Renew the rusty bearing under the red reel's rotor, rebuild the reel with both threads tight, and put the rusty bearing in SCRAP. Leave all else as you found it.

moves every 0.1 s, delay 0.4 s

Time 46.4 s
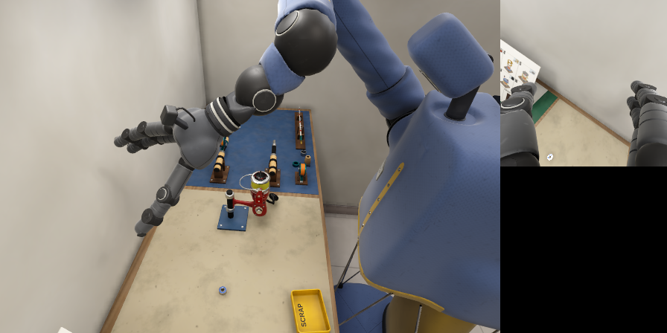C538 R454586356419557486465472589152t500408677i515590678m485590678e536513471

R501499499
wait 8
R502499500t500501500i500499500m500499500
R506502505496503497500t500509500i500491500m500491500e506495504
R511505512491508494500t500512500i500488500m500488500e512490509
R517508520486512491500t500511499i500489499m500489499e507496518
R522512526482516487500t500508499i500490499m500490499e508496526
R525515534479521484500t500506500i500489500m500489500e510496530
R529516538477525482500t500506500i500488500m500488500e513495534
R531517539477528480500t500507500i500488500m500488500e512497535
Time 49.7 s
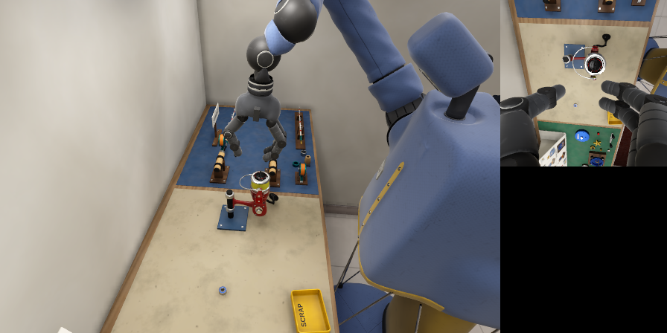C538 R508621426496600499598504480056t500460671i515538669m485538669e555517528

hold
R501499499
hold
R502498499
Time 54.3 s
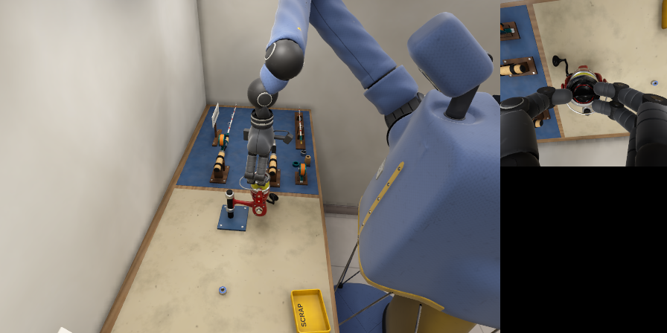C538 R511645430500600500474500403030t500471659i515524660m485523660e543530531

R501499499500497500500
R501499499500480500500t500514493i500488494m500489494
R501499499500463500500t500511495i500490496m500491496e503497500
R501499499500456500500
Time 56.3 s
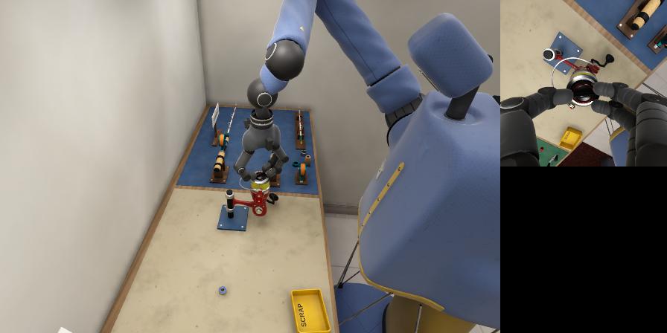C538 R511645430500600500580500561028t500473659i515523660m485523660e549521527

R500499498500454501500e504494498
R500499498500454500500
R500499498500454500500e504495497
R500499498500455500500
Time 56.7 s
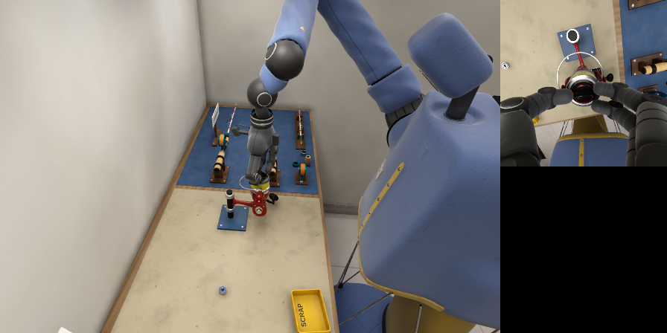C538 R511645430500600500522500598028t500473659i515523660m485523660e551519525

R500499498500455500500e505495498
R500499498500454500500
R500499498500454500500t500512494i500489495m500489495e505494497
R500499498500455500500t500504498i500496498m500496498
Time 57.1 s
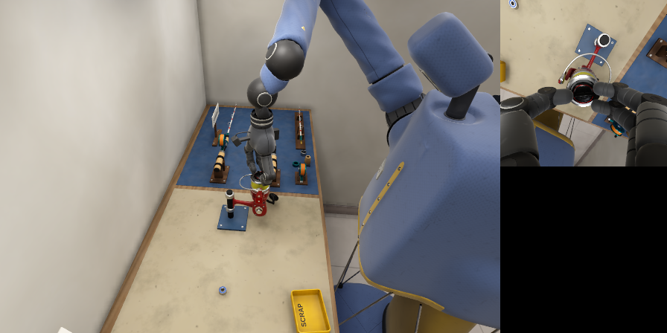C538 R511645430500600500453500588028t500473659i515523660m485523660e553516524

R500499498500458500500t500499500i500501500m500501500
R500499498500474500500t500498500i500503500m500502500e503497499
R501499498500491500500t500496500i500504500m500504500
Rt500496500i500505500m500505500
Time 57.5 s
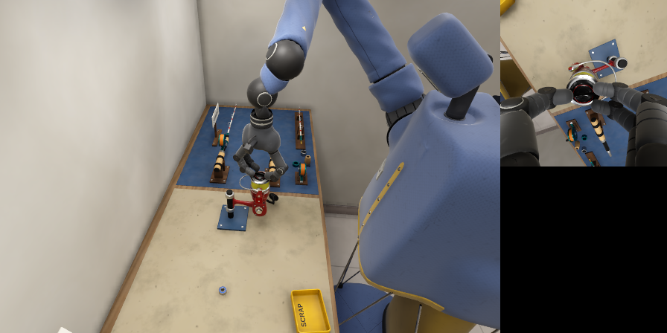C538 R511645431500600500407500537028t500473659i515523660m485523660e555513522

Rt500496500i500505500m500506500
Rt500499500
hold
R501499499500504500500
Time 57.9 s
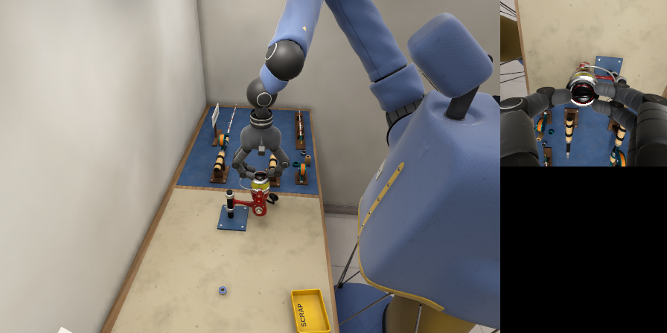C538 R511645430500600500400500506034t500469659i515526660m485525660e556512521

R501499499500520500500
R500499499500538500500e495506506
R500500499500547500500
R501500499501548500500e495507505
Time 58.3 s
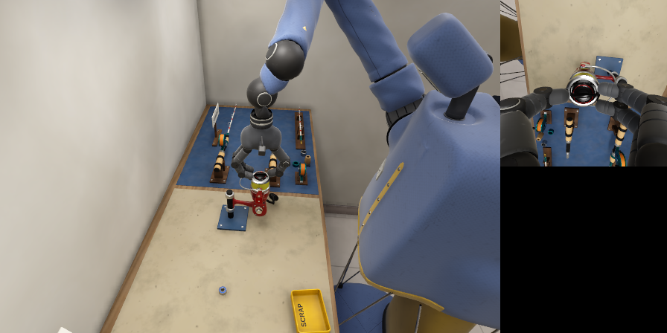C538 R511645430500600500400500507040t500468659i515530660m485530660e556512521

R501499499501548500500
R501498498500548501500e495507505
R501499498500548500500
R501499498500548500500e495507505
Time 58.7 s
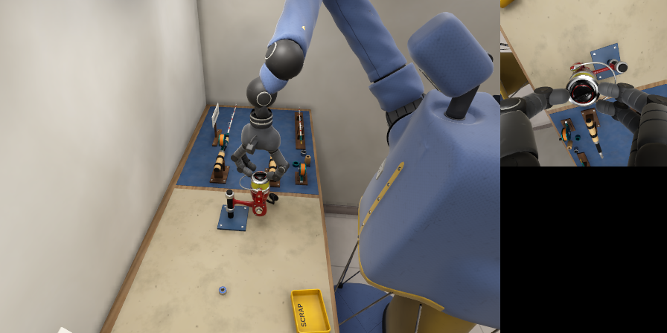C538 R511645430500600500415500552040t500468659i515530660m485531660e554514523

R500499499501548500500
R501499499501548500500
R501500499500547500500e496507505
R500499499500547500500
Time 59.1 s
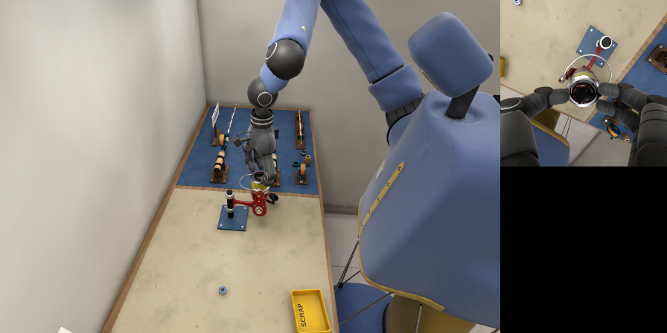C538 R511645430500600500472500596040t500468659i515530660m485531660e552517525

R501498499501548500500
R501499498501548500500e495507504
R500500498500548500500
R501499499500548500500e496507505
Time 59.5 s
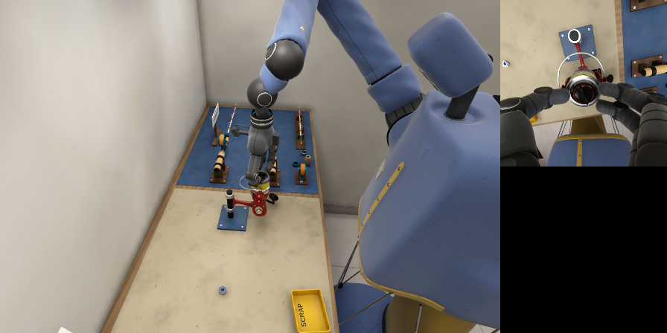C538 R511645430500600500544500590040t500468659i515530660m485531660e550520526

R501499499501547500500
R501499498501548500500e496506503
R500500498500548500500
R501499499500547500500e496508506
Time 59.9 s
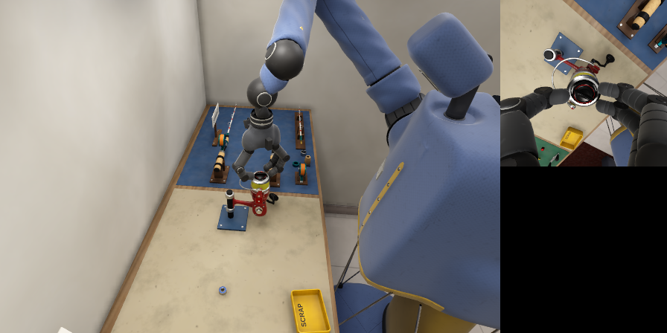C538 R511645430500600500593500537040t500468659i515530660m485531660e548523528

R501499499500547500500
R501499499501548500500e496506503
R501499499501548500500
R501499498500548500500e496507504
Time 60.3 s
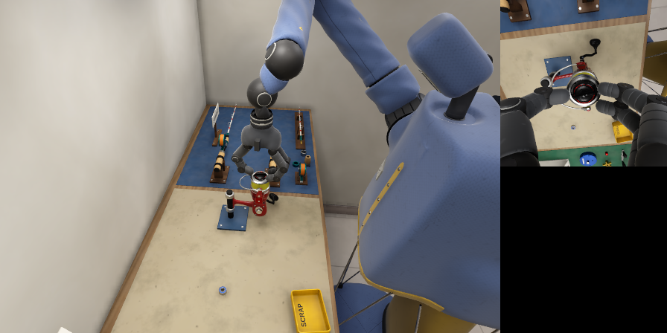C538 R511645430500600500594500465040t500468659i515530660m485531660e546525529

R501499498500548500500
R500499499500547500500t500507500i500496500m500496500e496507504
R500499499500548500500i500495500m500495500
R501499499500544500500i500495500m500495500e498506504
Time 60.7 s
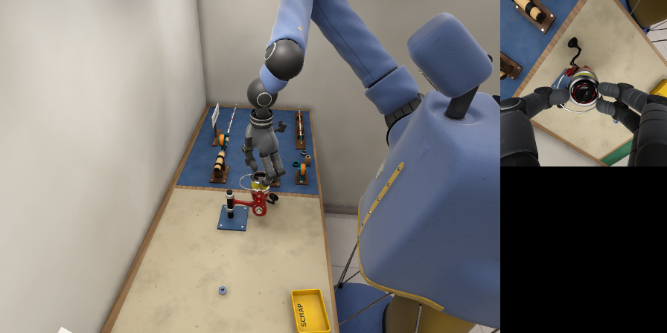C538 R511645431500600500546500411040t500468659i515530660m485531660e544528530

R501499498500527500500t500498500i500495500m500495500
Ri500495500m500495500
R501499498500501500500i500495500m500495500
Ri500498500m500495500
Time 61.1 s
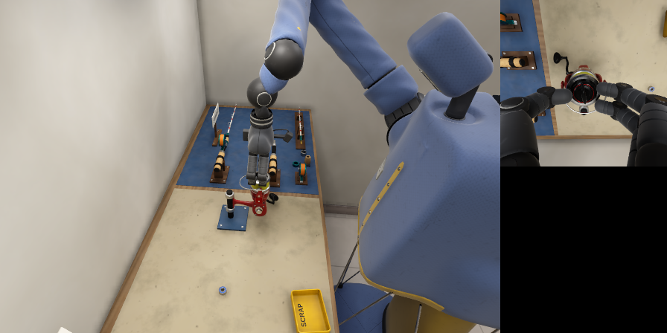C538 R511645430500600500474500403033t500472659i515527660m485528660e543530531

Rt500503499i500498499m500499499
Rt500509497i500494497m500495497
Rt500514494i500489495m500490495
R501499499500489500500t500518491i500485492m500486493
